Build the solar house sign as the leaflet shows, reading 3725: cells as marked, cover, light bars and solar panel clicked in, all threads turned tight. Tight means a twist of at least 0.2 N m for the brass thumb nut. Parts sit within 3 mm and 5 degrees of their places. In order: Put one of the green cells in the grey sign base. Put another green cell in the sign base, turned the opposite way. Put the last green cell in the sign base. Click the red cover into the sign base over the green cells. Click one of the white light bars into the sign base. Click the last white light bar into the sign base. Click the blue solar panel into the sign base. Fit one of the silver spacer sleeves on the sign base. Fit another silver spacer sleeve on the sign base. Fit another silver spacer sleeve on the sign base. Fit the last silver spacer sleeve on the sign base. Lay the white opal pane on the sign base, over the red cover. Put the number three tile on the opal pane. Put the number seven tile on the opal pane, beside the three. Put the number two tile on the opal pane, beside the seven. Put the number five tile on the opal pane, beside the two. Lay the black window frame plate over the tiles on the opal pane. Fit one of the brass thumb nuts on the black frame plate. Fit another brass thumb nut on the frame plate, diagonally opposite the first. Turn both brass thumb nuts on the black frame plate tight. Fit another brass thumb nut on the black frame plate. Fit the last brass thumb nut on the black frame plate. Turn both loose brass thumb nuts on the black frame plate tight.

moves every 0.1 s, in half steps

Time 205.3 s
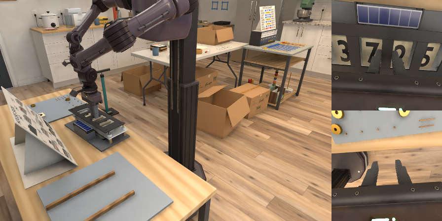C526 R364626599500600500432500573035e402505639 L411632500500600500426500567021e461529456

L519514516
L508518505
L504522500
L502522500
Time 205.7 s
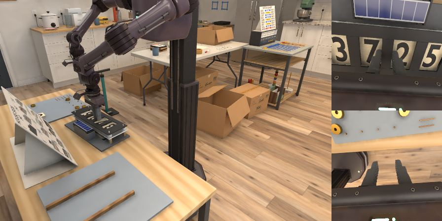C526 R364626599500600500432500573035e402505639 L412637501500600500426500567021e461531458

L502512500
hold
hold
L504502500500500500510
L504502500500500500508
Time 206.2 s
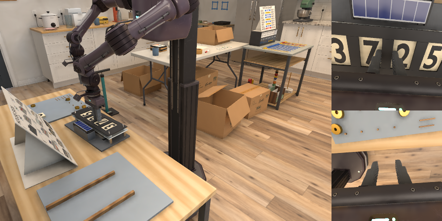C526 R364626599500600500432500573035e402505639 L412638501500600500426500567021e461532458

hold
hold
hold
hold
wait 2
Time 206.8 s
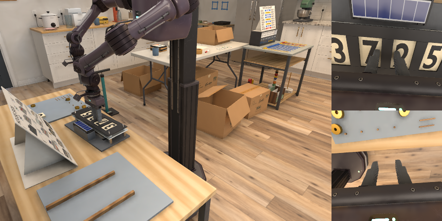C526 R364626599500600500432500573035e402505639 L412638501500600500426500567029e461532459

R503510486500496500500 L508480495500496500500
R503520466500492500500 L517460487500492500500
R502522434500488500500 L540450461500482500500e529474440
R500520408500484500500 L568452434500472500503e553474416
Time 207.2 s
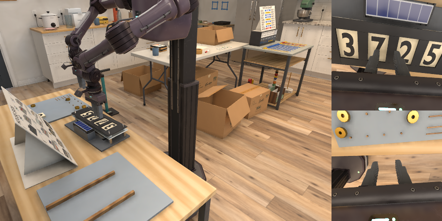C526 R364630591500600499428501569035e398508633 L416631497500600500421500562029e465529451

R501518392502482502500 L586460415502464500500e578478406
R502518386502480502500 L596470408502462500500e594480412
R503518400500482500500 L601478404500462500500
R503518420500486500500 L601484406500462500500
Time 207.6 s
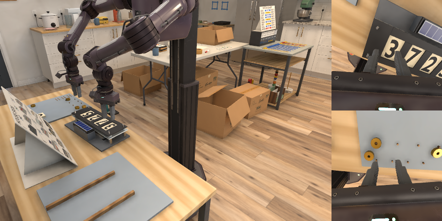C526 R363635568500600500419500558035e388514617 L436624477499600500407499537032e485524431

R503520448500490500500 L600490408500462498500
R503518470498494502500 L601492406500462498500
R501510488 L601496406500462498500
R502502498500500500500 L601498406500462500500
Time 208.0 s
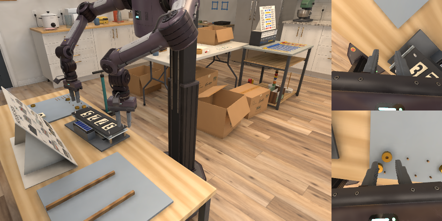C526 R363639560500600500416500554035e386518610 L457622456500600500400500509032e513519421

L601502404500462500500e617464494
L597506406500462500500e600464505
L583508419500468500500
L570510434500474500500
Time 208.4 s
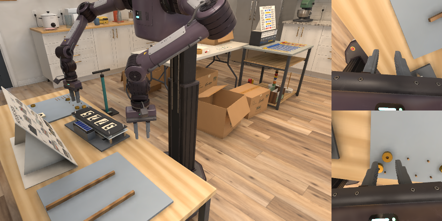C526 R363638560500600500416500554035e386518609 L477623436499600500402499481032e538511421

L550512454498482498500
L531514471498490498500
L515508487500496500500
hold
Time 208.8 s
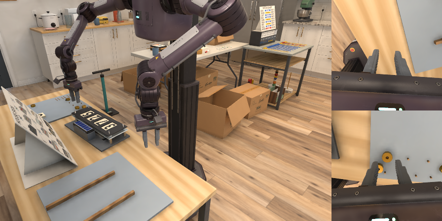C526 R363639560500600500416500554035e386518609 L485626429500600500404500472032e544510423

hold
hold
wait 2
R500498502 L500500502
R500500504 L498500504
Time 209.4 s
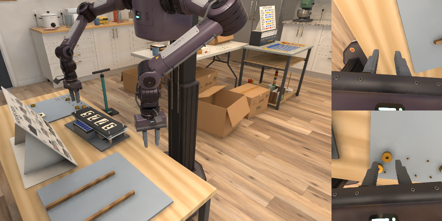C526 R363639560500600500416500554035e386518609 L485626429500600500404500472032e544510423

hold
hold
hold
R502516500
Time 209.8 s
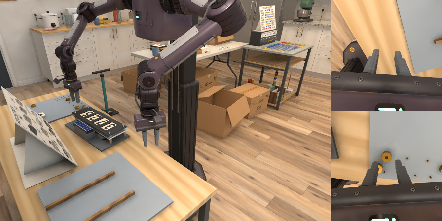C526 R363639560500600500416500554035e386518609 L485626429500600500404500472032e543510423

R500536498
R500542498
R500534500500498502500
R500518502
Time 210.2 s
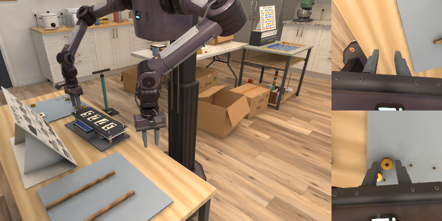C526 R363647559500600500416500554035e386522605 L484626429500600500404500472032e543510423

R502506502
hold
R502498500500500500465
hold
R500498500
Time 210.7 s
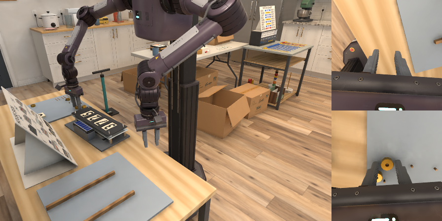C526 R363648560500600500416500554035e386523605 L485626429500600500404500472032e543510423

hold
hold
hold
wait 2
R502478502
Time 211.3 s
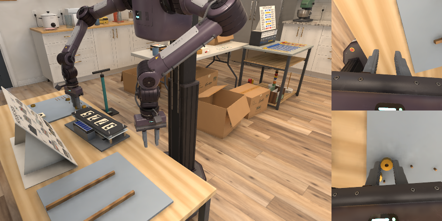C526 R363648559500600500416500554025e386523605 L485626429500600500404500472032e543510423

R504456498500498500500
R519434484500486500500
R541424467500474500500
R563428447500468500500
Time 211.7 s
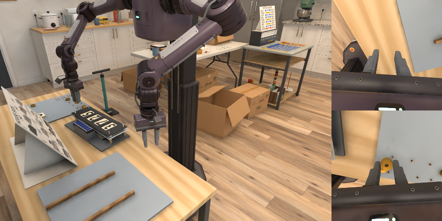C526 R367635556499600500411499545025e386516609 L485626429500600500404500472032e543510423

R580440431500464498500e486480473
R589452421500462498500e482488448
R591462420500462500500
R591470418500464500500
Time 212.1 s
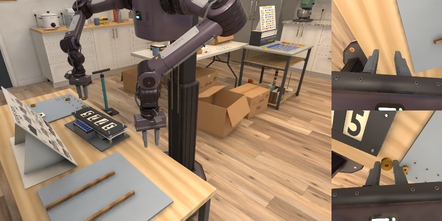C526 R386624539500600500402500518025e383514601 L485626429500600500404500472032e543510423

R593476418500464500500
R595480418500462500500
R595484418500462500500
R595488418500464500500
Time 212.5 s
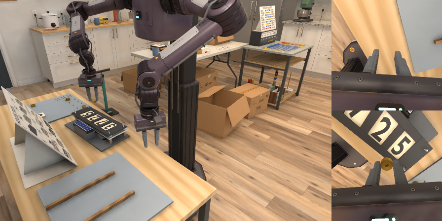C526 R406620520499600500401499489025e382516581 L485626429500600500404500472032e543510423

R595490418500464500500
R595492418500464498500
R593496418500464498500
R593500418498464500500e552506390
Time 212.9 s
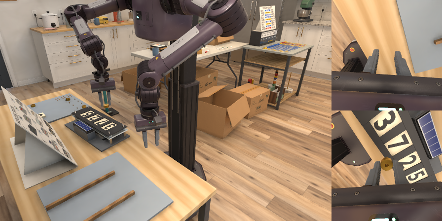C526 R427618501500600501407500462025e388520557 L485626429500600500404500472032e543510423

R589502423498464500500
R578504433498468500500
R565506447498476500500
R543510464498484500500
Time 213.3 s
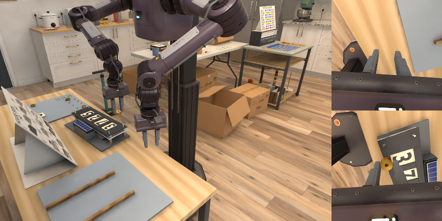C526 R444620485500600500419500442025e401521538 L485626429500600500404500472032e543510423

R526512480500492500500
R513508493
hold
R500498502 L502498502
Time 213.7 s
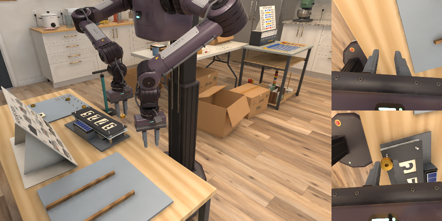C526 R448622482500600500421500439025e405522534 L485626429500600500404500472032e543510423

hold
hold
hold
R500518502
R498536504
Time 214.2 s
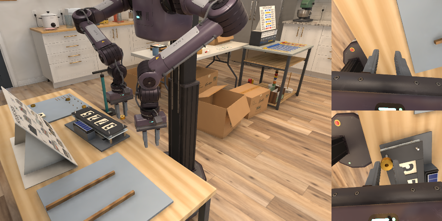C526 R448624482500600500421500439025e405523534 L485626429500600500404500472032e543510423

R500542504
R500538504
R500532502
R500526504
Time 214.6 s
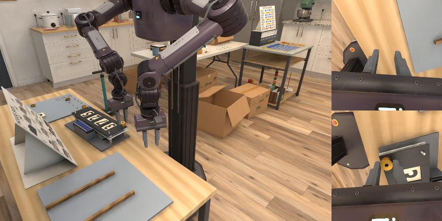C526 R447633482500600500421500439025e408527534 L485626429500600500404500472032e543510423

R502512502
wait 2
R500502502500500500510
R500502502500500500509
hold
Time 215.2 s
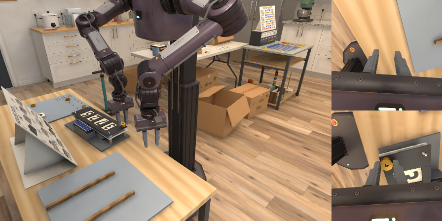C526 R447634482500600500421500439025e408528534 L485626429500600500404500472032e543510423

hold
hold
hold
hold
hold
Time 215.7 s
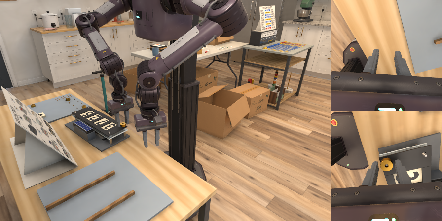C526 R447634482500600500421500439034e408528534 L485626429500600500404500472032e543510423

hold
hold
R500498504
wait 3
R493484509
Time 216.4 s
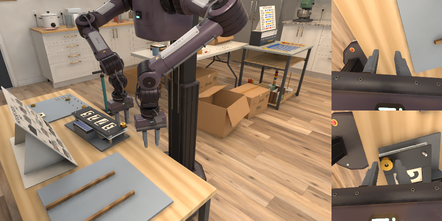C526 R447634483500600500421500439034e408528534 L485626429500600500404500472032e543510423

R482472523500504500500
R456474546500512500500
R432482568498518500500
R416488585498522500500
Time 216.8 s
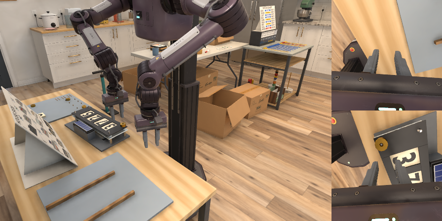C526 R438629492500600500416500445034e398525544 L485626429500600500404500472032e543510423

R408492592500526500500
R408496592502526500500
R408496592500526500500
R410496593500526500500
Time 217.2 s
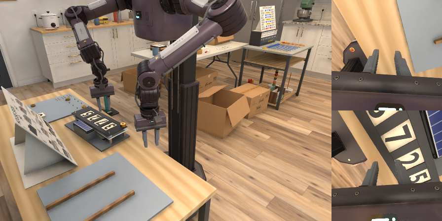C526 R418628512500600500407500463034e385520567 L485626429500600500404500472032e543510423

R407498594500526500500
R408500592500524500500
R408502592500524500500
R408502592500526500500
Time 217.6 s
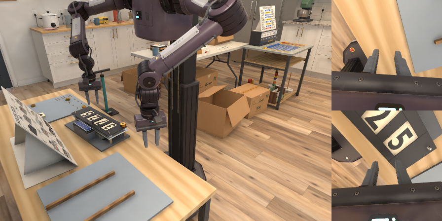C526 R397628532500600500402500481034e382515591 L485626429500600500404500472032e543510423

R408504592500526500500
R408504592500526500500
R408504592500526500500
R408506592500524500500e514484549
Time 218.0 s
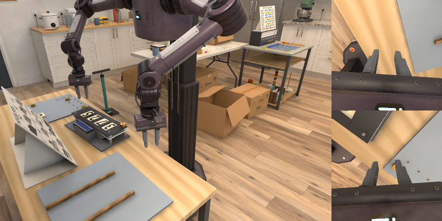C526 R377629552500600500400500501034e385511610 L485626429500600500404500472032e543510423

R408508592500524500500
R408510590500526500500
R410512591500526500500
R412516591502526502500
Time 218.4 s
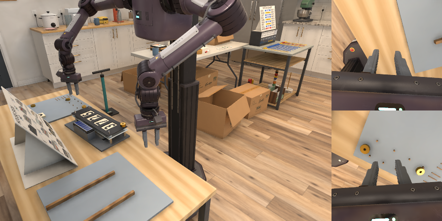C526 R356631572501600499402501521034e388510617 L485626429500600500404500472032e543510423

R414518587502524502500
R425522574500520500500
R441524559500518500500
R462526539500512502500
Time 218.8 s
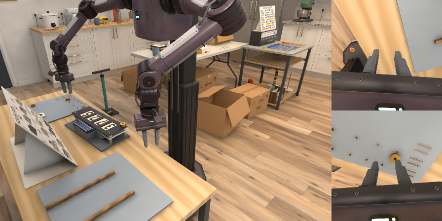C526 R340636589501600500407501536034e387514614 L485626429500600500404500472032e543510423

R480522522
R493512509
hold
hold
